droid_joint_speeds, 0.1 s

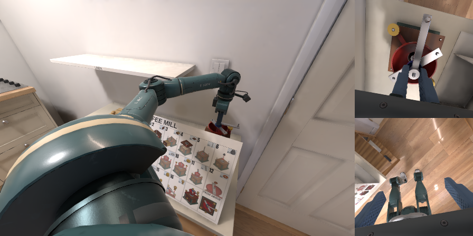R joints 136 36 -105 99 -52 98 -119, 391 -143 418, 0 0 -100, 0 -100 0, 110. L joints 85 57 -80 79 -94 96 -37, 521 390 196, 0 1 -100, -85 -52 -1, 19. Torso joints 412. Base. Head 57 34. Camera 77 74 558, 45 69 -56, 84 -54 0

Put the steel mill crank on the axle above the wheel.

[0.01, 0.01, 0.00, 0.02, 0.00, 0.00, 0.01, 0.00, -0.02, 0.04, 0.00, 0.05, -0.02, -0.06, 0.00, 0.74, 0.002, 0.000, 0.000, 0.00, 0.00, 0.00]
